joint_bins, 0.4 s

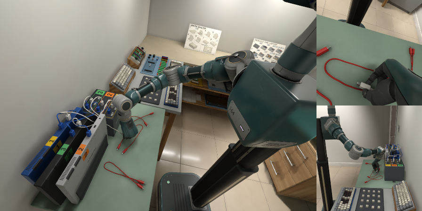R joints 45 39 -65 85 73 -83 -98, 479 -156 24, 26 -22 -94, -69 64 -34, 0, tips 16 36 124, 16 58 125, 7 45 64, -10 41 57, -22 40 52. Torso joints 793. Base. Camera 440 329 716, -14 -72 -68, -99 4 16

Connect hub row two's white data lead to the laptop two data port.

126 134 129 136 129 127 130 1 127 127 129 128 128 128 128 128 129 128 128 129 127 129 129 128 128 128 128
